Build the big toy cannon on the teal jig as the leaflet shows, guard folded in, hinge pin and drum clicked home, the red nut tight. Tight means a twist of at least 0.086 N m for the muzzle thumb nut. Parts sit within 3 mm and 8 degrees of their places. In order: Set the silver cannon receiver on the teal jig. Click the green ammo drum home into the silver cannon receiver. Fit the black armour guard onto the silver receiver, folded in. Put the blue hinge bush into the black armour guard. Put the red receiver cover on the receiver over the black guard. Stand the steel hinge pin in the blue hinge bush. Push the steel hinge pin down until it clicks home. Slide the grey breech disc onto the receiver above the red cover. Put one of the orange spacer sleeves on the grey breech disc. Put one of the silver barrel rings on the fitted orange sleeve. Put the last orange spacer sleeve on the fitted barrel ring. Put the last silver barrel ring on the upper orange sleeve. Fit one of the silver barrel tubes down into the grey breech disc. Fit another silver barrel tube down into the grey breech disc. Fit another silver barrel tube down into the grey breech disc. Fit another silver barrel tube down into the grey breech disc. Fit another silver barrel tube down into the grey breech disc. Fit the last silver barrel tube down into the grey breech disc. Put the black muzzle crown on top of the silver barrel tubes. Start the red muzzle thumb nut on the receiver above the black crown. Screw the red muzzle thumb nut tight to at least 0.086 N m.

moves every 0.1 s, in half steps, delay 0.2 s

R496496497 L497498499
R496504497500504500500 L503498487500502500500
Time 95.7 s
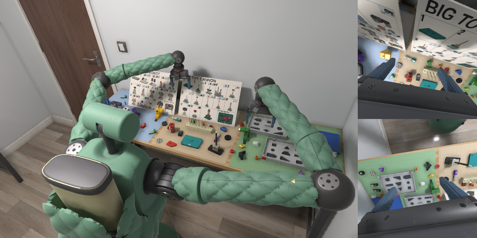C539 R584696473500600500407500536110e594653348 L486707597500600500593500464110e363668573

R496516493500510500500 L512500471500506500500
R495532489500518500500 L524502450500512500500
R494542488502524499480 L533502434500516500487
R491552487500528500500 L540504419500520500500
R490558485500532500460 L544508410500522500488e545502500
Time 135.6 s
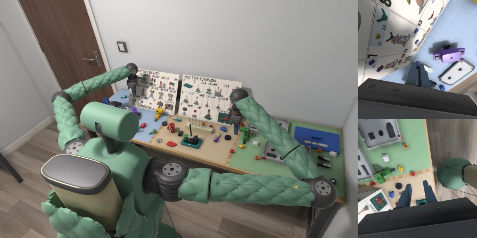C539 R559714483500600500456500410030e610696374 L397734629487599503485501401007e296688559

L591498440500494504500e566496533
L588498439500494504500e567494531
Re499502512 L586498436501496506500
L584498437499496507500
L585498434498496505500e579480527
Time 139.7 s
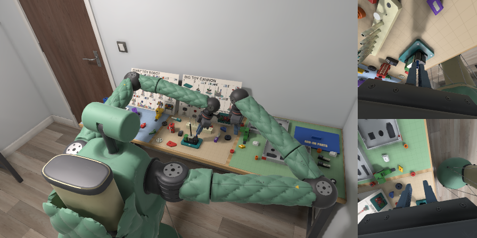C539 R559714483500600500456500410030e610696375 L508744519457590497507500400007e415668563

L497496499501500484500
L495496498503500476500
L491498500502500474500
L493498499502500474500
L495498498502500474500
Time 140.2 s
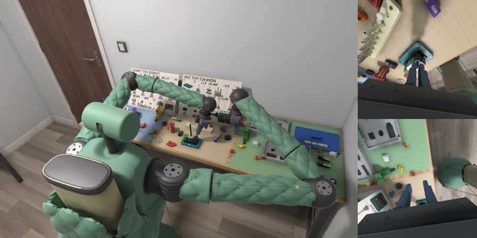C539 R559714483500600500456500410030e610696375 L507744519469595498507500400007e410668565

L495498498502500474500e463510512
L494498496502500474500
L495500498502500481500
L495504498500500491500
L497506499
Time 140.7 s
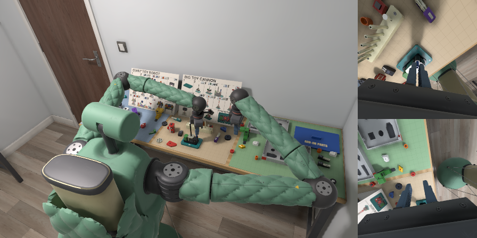C539 R559714483500600500456500410030e610696375 L506744519492600499507500400007e398669569

L498506496
L498504496
L496504497
L496506497
L497508499
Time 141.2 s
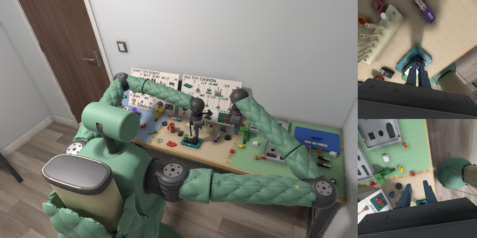C539 R559715483500600500456500410030e610696375 L506746519494600499507500400007e396671570

L497508499
L497508499
hold
L499500498
hold
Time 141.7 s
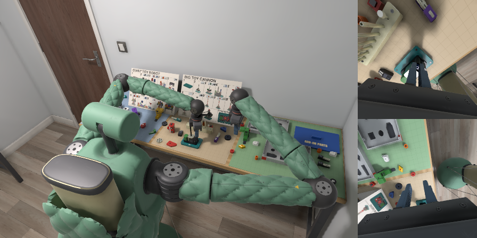C539 R559714483500600500456500410030e610696375 L506749519494600499507500400007e396673570

hold
hold
L497498499500500500511
hold
hold
hold
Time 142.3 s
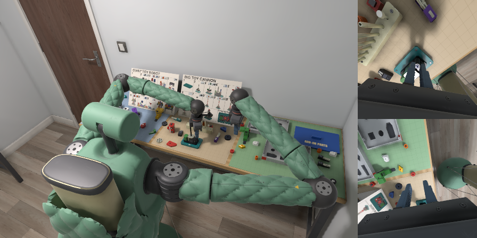C539 R559714483500600500456500410030e610696375 L506749519494600499507500400018e396673570

L497486499
L497470499e503484496
L490454498501504502500
L476446497500510504500
L461452498500516509507
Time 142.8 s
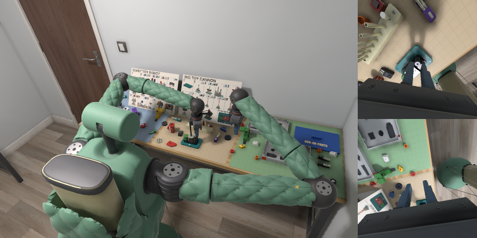C539 R559714483500600500456500410030e610696375 L506746519493600499507500400018e396671570

L444470500501522515500
L435482500500526518513
L431486497501530520500
L432488499503530519507e486484498
L435490500505528518500e486482498
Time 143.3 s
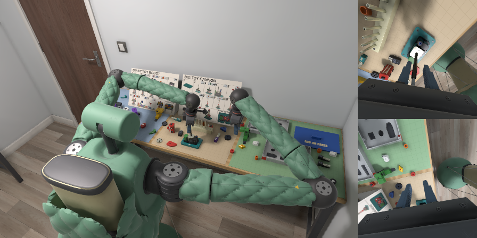C539 R559714483500600500456500410030e610696375 L493737519482598502487500401031e390665570

L433498501505530518507e486488498
L432512499505530518500
L431530501506528517506
L434544502508528516500
L440556501508528516500
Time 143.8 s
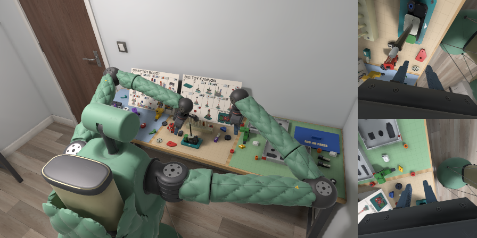C539 R559714483500600500456500410030e610696375 L475738520468594514460500408051e384660570

L448562500507524514500
L462558499505516509500e509524504
L478546500505508504500
L491530500503504501500
L496512497
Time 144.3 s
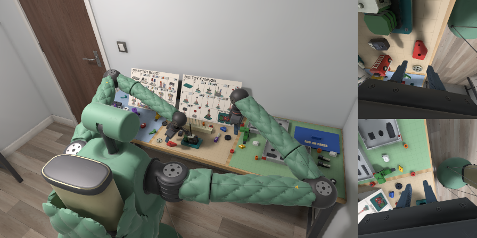C539 R559714483500600500456500410030e610696375 L462754521462589527442500418051e382665571

L497500499500500500500
hold
hold
L499510498
L499524498
L498528501
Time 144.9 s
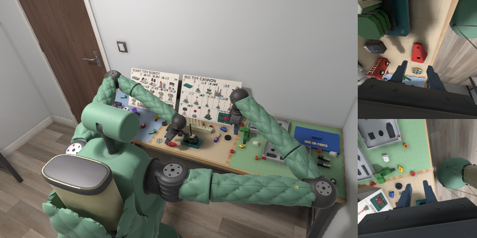C539 R559714483500600500456500410030e610696375 L461756521462588528441500419051e383667571

L498522501
L497510499
L497502499
hold
L499498498499500498478
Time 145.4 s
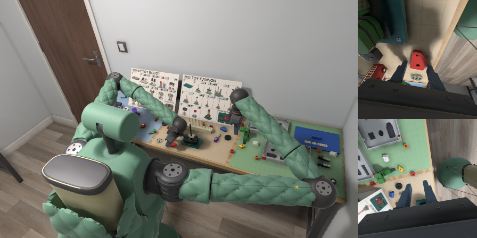C539 R559714483500600500456500410030e610696375 L461763521462588528441500419051e385671572

hold
L497498499500500500500
hold
L497494499
L499480498
L502464499
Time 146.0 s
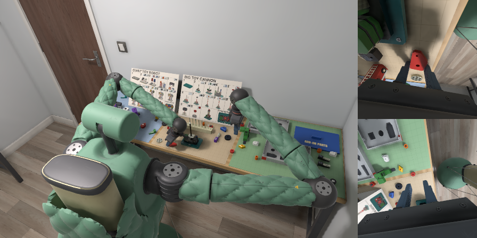C539 R559714483500600500456500410030e610696375 L461763521462588528441500419037e384671572

L508444498500498500500
L517428498500496500500e513432482
L531418500500494500500e527406470
L541412501500494500500e528424472
L546410501500494500500e527452477
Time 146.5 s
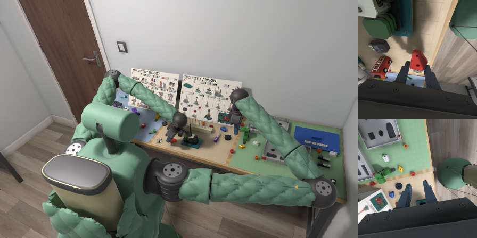C539 R559714483500600500456500410030e610696374 L464752521462588527442500418037e384662570

L547410503500494500500e529434469
L546410501500492500500e535416458
L549410500502492499500e535432462
L556420500502492499500e540464473
L564434501500490500500e552458465
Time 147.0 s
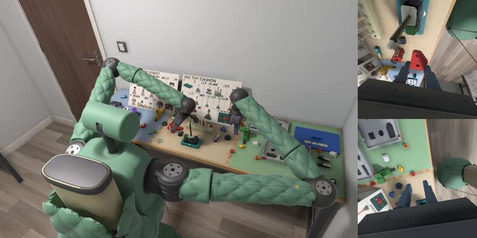C539 R559714483500600500456500410030e610696375 L476728521460588524448500415037e391640560

L566458502500490500500e563454457
L562486502500492500500e565480469
L541512501e551510490
L516524501501498497500
L502516499501498497500
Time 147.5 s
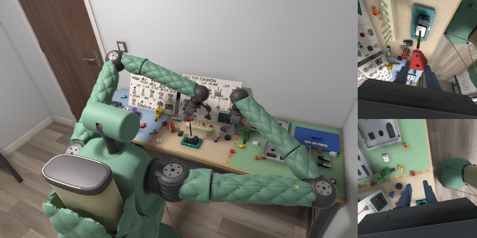C539 R559714483500600500456500410030e610696375 L494714521457588521455500411037e403628550

hold
hold
hold
L497500499
L497504499
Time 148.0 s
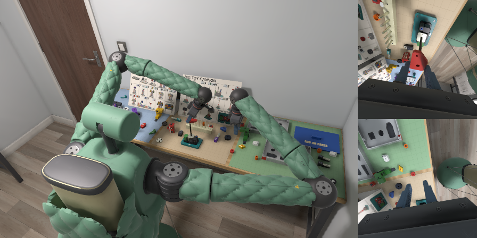C539 R559714483500600500456500410030e610696375 L496718521458588521456500410037e406630550

L497506499
L497508499501500502500
L498508496
L498508496
L497508499
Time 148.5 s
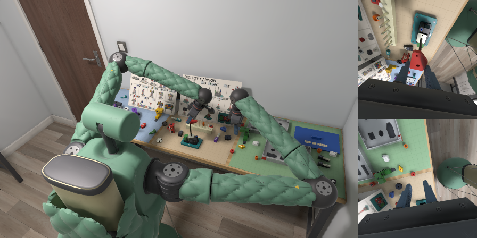C539 R559714483500600500456500410030e610696375 L496720521458588521456500410037e406631551

L497508499
L497508499
L497510499
L497510499
L497506499
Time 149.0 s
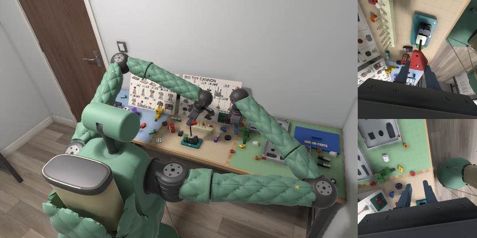C539 R559714483500600500456500410030e610696375 L496723521457588521456500410037e408632551

hold
hold
hold
L499512498
L499532498e518520504
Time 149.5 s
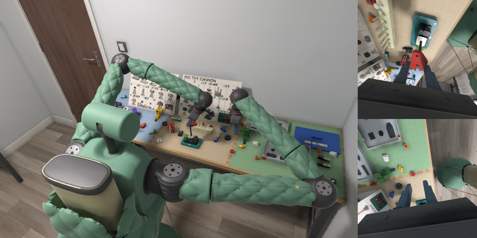C539 R559714483500600500456500410030e610696375 L496725521457588521456500410037e408633552

L497548499e523528506
L497556499e523536511
L497558499e524542512
L497556499e523540511
L497544499e520532508
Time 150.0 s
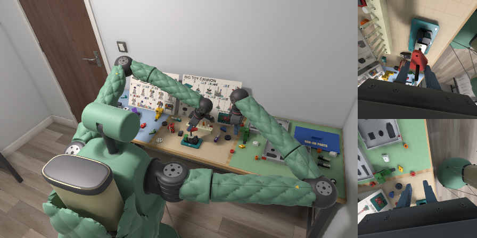C539 R559714483500600500456500410030e610696375 L496736521457588521456500410037e411638553

L498530496
L499520498
L497514499
L497510499
L497510499
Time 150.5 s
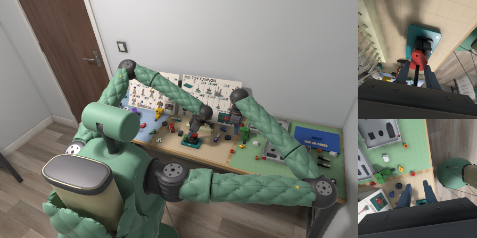C539 R559714483500600500456500410030e610696375 L496747521457588521456500410037e414644555

hold
L499500498500500500511
hold
hold
hold
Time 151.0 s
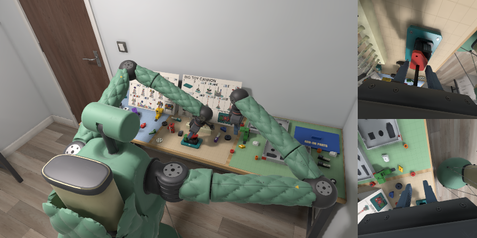C539 R559714483500600500456500410030e610696375 L496748521457588521456500410048e415645555

L497494499
L497480499
L501464497501500497500
L518452495499498494500e504486491
L540450491495494491492e517492489
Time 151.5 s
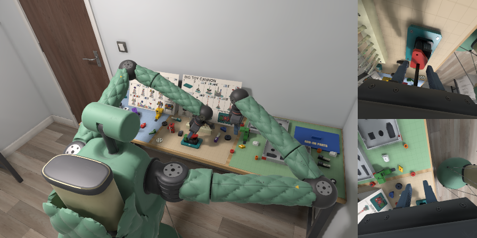C539 R559714483500600500456500410030e610696375 L496746521457588521456500410048e414645555

L570466491493490486500e530512493
L588488500492486479484e538532499
L588498518492484475500e528540506
L576498535493484472492e511540512
L557498559493484472500e491544522
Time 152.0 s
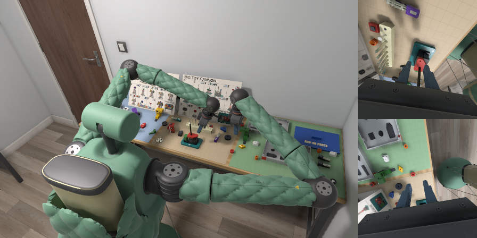C539 R559715483500600500456500410030e610696375 L513738520468594512465500407032e418644553

L541500576493482472500e476544528
L523506580494484476500e472542528
L509512574497490481500e472540525
L501522547500494487500e485536519
L498526523e497530511
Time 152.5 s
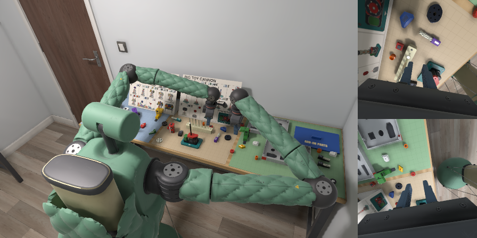C539 R559714483500600500456500410030e610696375 L526740537488599502479500402024e413652559

L497516508501498497500e507524505
Le510516502
hold
L497498499
L497500499
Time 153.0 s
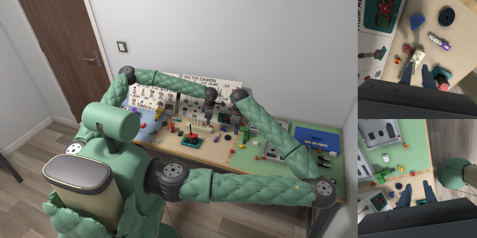C539 R559714483500600500456500410030e610696374 L527744542493600502481500402024e409657562

L500510500499502503500
L500522500499502507500
L499528498
L499522498e520518499
L497512499
L497502499
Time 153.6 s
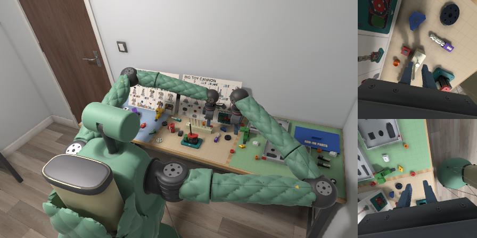C539 R559715483500600500456500410030e610696375 L527749542489599501480499402024e412660562

hold
L498496501500500500476
hold
L497498499
hold
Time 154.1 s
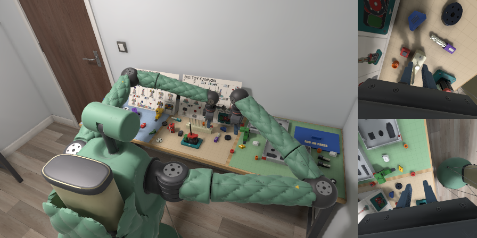C539 R559714483500600500456500410030e610696375 L527751543489599501480499402024e412660562

L496494497
L497480499
L497460499
L495436496e500476491
L490422489500496500500e495466489
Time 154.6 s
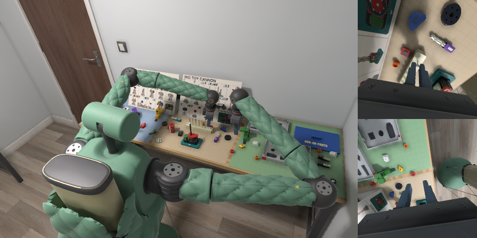C539 R559715483500600500456500410030e610696375 L527748543489599501480499402009e412660562

L471428465501490497500e481464494
L450446442501482497500e466466499
L437462429498478496500e462468499
L434474424498476496500e462472499
L439486428499478498500e468478498
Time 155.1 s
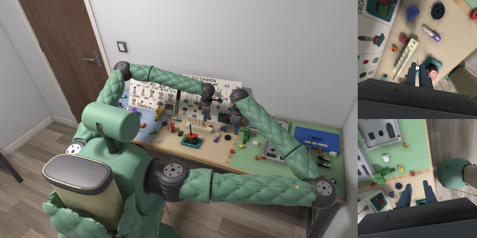C539 R559714483500600500456500410030e610696375 L519732534491600501490500401009e405648560

L448498439499482498500e479488499
L466512459499488498500
L483522480500494500500
L492518493
hold
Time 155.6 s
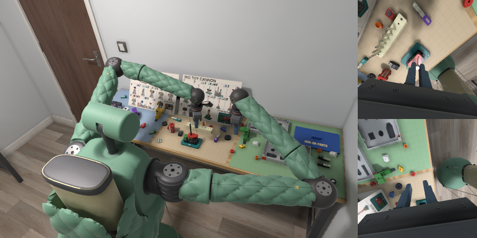C539 R559714483500600500456500410030e610696375 L506732519493600500506500400009e395641560

L498496496499500498500
L498496496
hold
L497500499501498502500
L498502496
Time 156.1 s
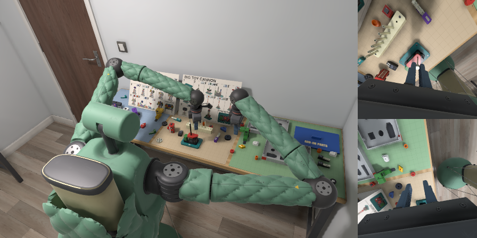C539 R559714483500600500456500410030e610696375 L506734519494600499506500400009e395643561

hold
L499500498
L497502499
L497506499
L497508499
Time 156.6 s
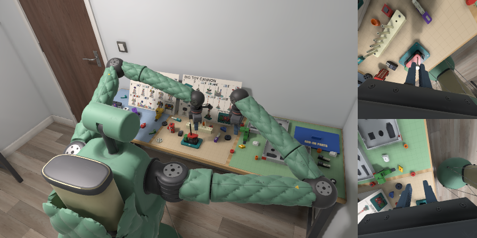C539 R559714483500600500456500410030e610696375 L506735519493600500507500400009e396643560

L496508497
L496508497
L497508499
L497508499
L497510499
